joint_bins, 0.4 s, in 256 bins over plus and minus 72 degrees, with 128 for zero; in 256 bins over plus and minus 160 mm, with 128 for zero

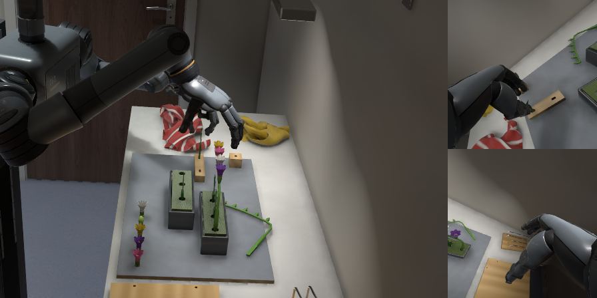R joints 73 81 -37 98 -99 88 -146, 560 -230 440, 0 0 -100, 100 0 0, 96, tips 17 -13 122, 29 106 123, 6 107 125, -18 107 121. L joints -14 52 -3 142 25 -83 49, 444 317 157, 0 -1 -100, -97 -23 0, 31, tips 16 -23 124, 26 -71 124, 6 -70 124, -13 -41 67. Torso joints 725. Base. Camera 752 -1475 1092, -11 87 -48, 98 18 9

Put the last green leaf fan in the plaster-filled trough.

128 128 128 128 128 128 128 255 128 128 128 128 128 128 128 128 128 128 128 128 122 127 136 124 132 135 120 83 128 128 128 128 128 128 128 128 128 128 128 128 128 128 128 128
